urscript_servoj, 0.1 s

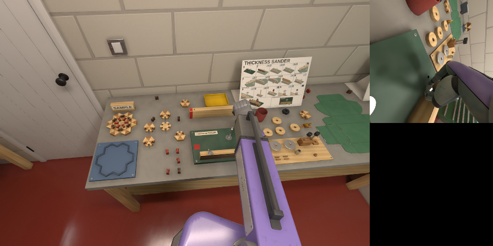R joints -12 79 110 -33 -99 65, 565 19 47, -54 -6 -84, 41 -89 -19, 0, tips 15 35 121, 16 62 122, 7 33 80, -8 30 73, -16 31 63. Torso joints 697. Base. Camera 26 196 829, 57 20 -80, 33 -94 0
servoj([-0.2143, 1.3801, 0.110, -0.5718, -1.7236, 1.1380])
rq_move(255)
set_thumb([0.015, 0.035, 0.121])
set_index([0.016, 0.062, 0.122])
set_middle([0.007, 0.033, 0.080])
set_ring([-0.008, 0.030, 0.073])
set_little([-0.016, 0.031, 0.063])
set_torso([0.697])
set_base([0.000, 0.000, 0.0000])

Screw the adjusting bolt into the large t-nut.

servoj([-0.3412, 1.3020, 0.100, -0.8851, -1.7241, 1.4158])
set_thumb([0.016, 0.046, 0.118])
set_index([0.018, 0.050, 0.119])
set_middle([0.007, 0.032, 0.076])
set_ring([-0.008, 0.029, 0.069])
set_little([-0.016, 0.030, 0.060])
